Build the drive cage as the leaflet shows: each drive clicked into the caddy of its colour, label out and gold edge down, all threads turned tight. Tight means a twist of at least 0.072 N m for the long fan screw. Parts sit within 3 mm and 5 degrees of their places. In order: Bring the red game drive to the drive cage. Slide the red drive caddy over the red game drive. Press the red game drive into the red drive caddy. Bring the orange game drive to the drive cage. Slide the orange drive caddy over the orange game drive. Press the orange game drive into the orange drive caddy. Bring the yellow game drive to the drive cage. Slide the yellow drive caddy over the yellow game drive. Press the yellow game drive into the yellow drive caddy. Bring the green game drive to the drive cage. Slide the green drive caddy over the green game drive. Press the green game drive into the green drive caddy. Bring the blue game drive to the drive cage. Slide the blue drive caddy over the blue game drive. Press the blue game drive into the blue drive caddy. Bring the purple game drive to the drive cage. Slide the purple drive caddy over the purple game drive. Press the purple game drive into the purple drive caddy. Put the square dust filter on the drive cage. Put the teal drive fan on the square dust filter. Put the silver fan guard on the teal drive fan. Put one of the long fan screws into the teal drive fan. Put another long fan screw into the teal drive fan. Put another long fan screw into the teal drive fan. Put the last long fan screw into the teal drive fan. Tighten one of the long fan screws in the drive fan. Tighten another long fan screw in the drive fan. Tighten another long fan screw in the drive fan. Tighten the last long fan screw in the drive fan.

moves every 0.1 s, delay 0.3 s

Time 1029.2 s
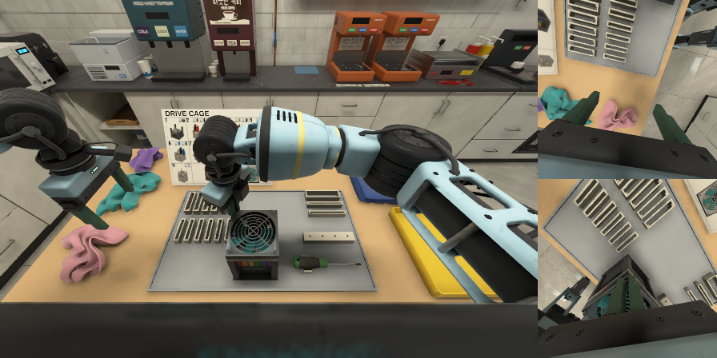C546 R481605315500600500562500579007e557552305 L416589309500600500500500400093e365530252 E500546

R500500500500556500500
R500500500500556500500
R500500500500556501500
R500500500500556501500
R500500500499555500500
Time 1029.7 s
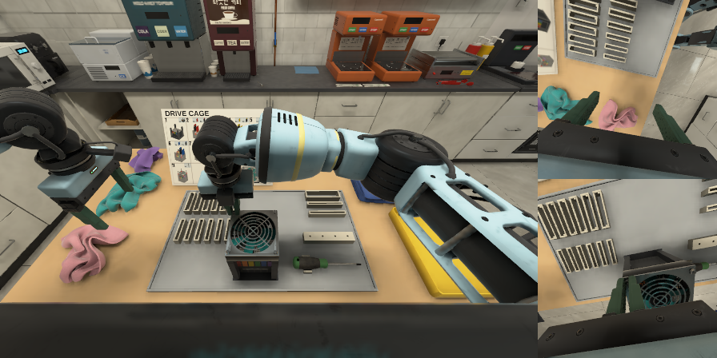C546 R481605315500600500599500484007e557553305 L416589309500600500500500400093e365530252 E500546

R500500500499556500500
R500500500500555500500e500508498
R500500500500539500500
R500500500500515500510
R500500500500486500508
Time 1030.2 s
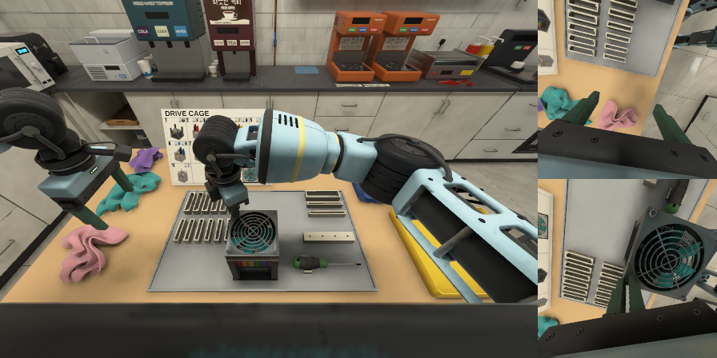C546 R481605315500600500534500406007e557556305 L416589309500600500500500400093e365530252 E500546

R500500500500460500500
R500500500500448500500
R500500500500445500500
R500500500500444500500
R500500500501444500500
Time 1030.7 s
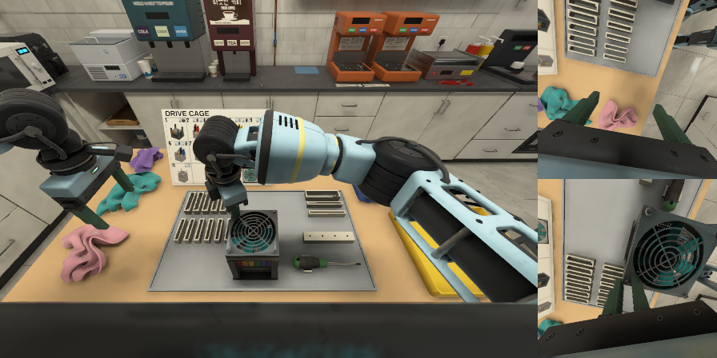C546 R481605315500600500565499424015e557556305 L416589309500600500500500400093e365530252 E500546

R500500500501444500500
R500500500500444500500
R500500500500444500500
R500500500500445500500
R500500500500445500500
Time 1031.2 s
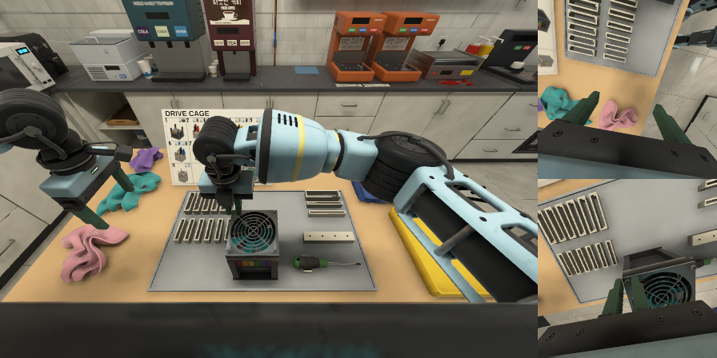C546 R481605315500600500598500521015e557554305 L416589309500600500500500400093e365530252 E500546

R500500500500444500500
R500500500500444500500
R500500500500445500500
R500500500500444500500
R500500500501444500500
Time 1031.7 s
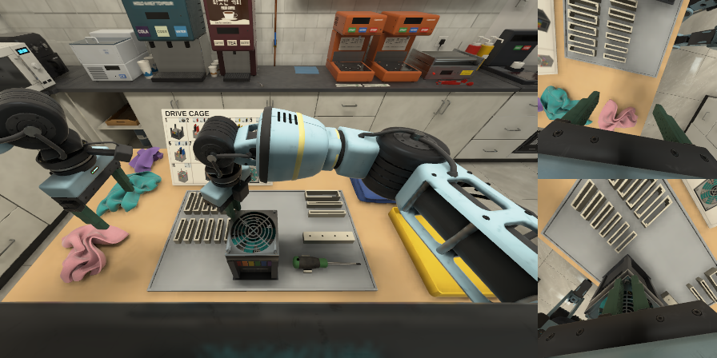C546 R481605315500600500529500596015e557552305 L416589309500600500500500400093e365530252 E500546

R500500500501445500500
R500500500500445500500
R500500500500444500500
R500500500500444500500
R500500500500444499500
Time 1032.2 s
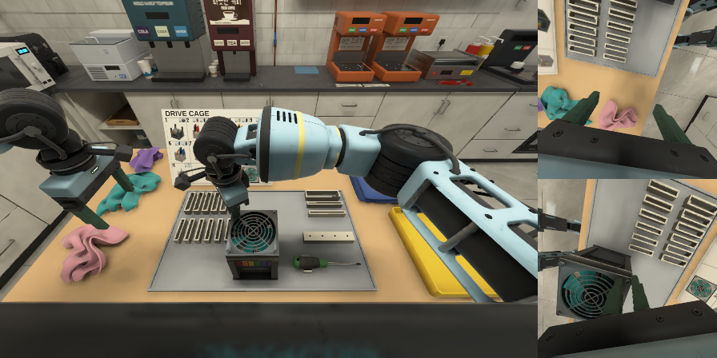C546 R481605315500600500430500572015e558551305 L416589309500600500500500400093e365530252 E500546

R500500500501445499500
R500500500500445500500
R500501500500444500500
R500501501500444500500
R500500500500444500500
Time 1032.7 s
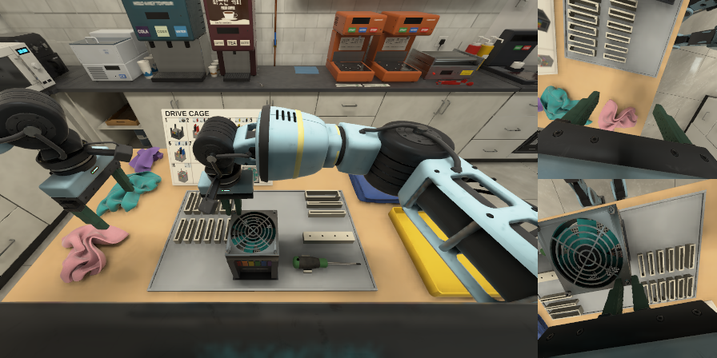C546 R481605315500600500404500474015e558550306 L416589309500600500500500400093e365530252 E500546

R500500500500444500500
R500500500501455500500
R500500500501478500500
hold
hold
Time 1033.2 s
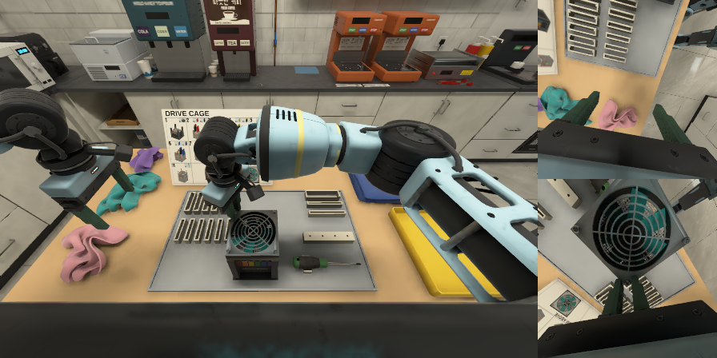C546 R481605315500600500471500404015e558549306 L416589309500600500500500400093e365530252 E500546

R500500500500500500485
hold
hold
hold
R500500500500503500500
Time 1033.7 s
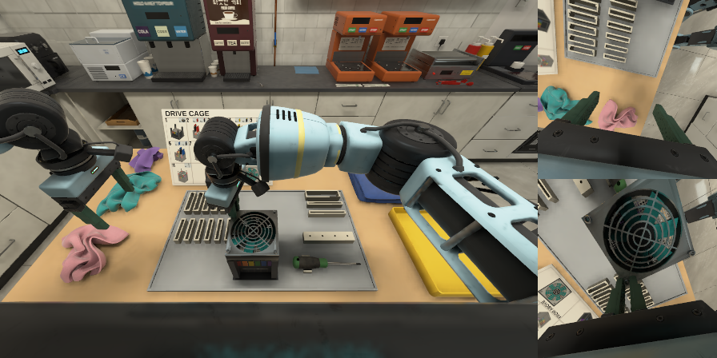C546 R481605315500600500476500403008e558549306 L416589309500600500500500400093e365530252 E500546

R500500500499521500500
R500501500499543500500
R500501500500554500500
R500501500500556500500
R500501500499555500500
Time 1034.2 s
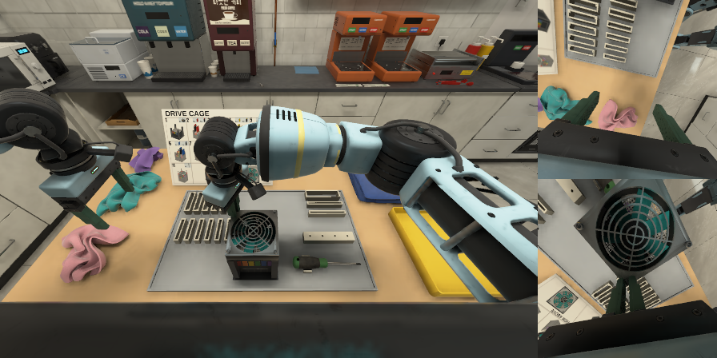C546 R481605315500600500445500416008e558549306 L416589309500600500500500400093e365530252 E500546

R500501500499555500500
R500501500500556500500
R500501500500556501500
R500501500500556501500
R500501500500555500500
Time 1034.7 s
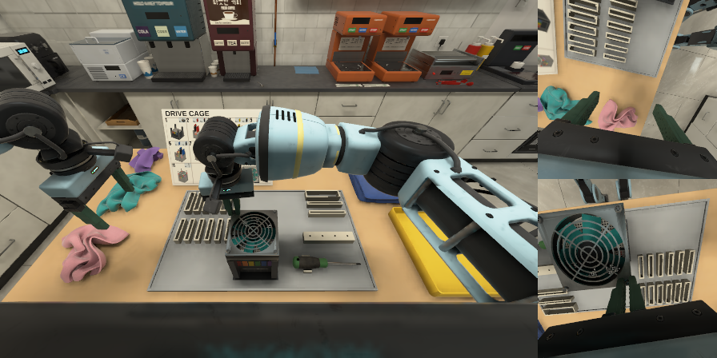C546 R481605315500600500400500508008e557550306 L416589309500600500500500400093e365530252 E500546

R500501500500555500500
R500501500500556500500
R500501500500556500500
R500501500500556501500
R500501500500556501500
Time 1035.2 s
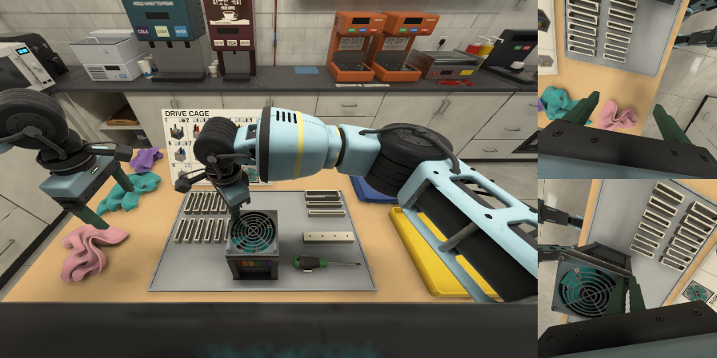C546 R481605315500600500458500591008e557551305 L416589309500600500500500400093e365530252 E500546

R500501500500556500500
R500501500500556500500
R500501500500556500500
R500501500500556501500
R500501500500556501500e500508500
